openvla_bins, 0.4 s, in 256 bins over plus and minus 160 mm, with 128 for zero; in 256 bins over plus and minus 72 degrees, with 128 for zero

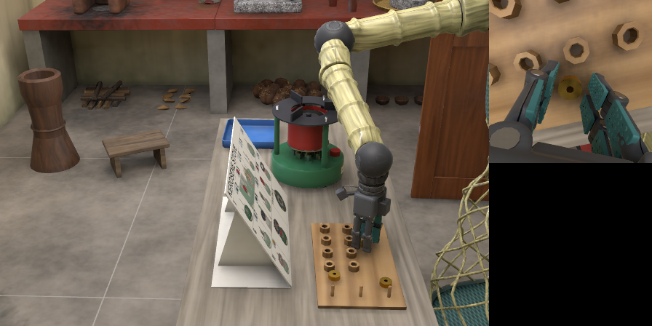R 313 195 1561, 1 88 47, 57 -40 72, 39. Camera 943, -2 -88 -47

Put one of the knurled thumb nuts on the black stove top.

128 132 130 128 128 128 89
